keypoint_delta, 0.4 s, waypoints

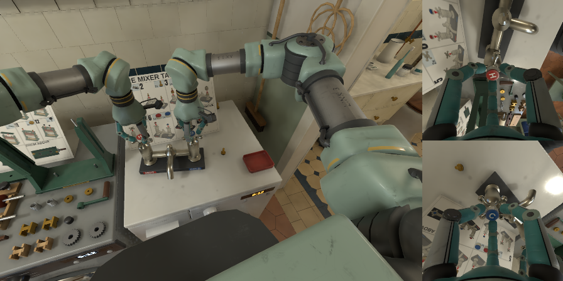R -68 455 431, 0 100 0, -92 0 -38, 31, tips 0 -23 147, 20 12 147, -20 12 146. L -246 456 415, 0 100 0, 76 0 -65, 30, tips 0 23 147, 20 -11 147, -20 -12 146. Base. Head -22 49. Camera 1479, 0 75 66, 100 0 0

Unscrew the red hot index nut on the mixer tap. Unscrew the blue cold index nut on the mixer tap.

R500501501494499498506499503t500505500i496497500m504497500 L500500500495500505505500496t500494500i496502500m504502500 B500500500 E500500
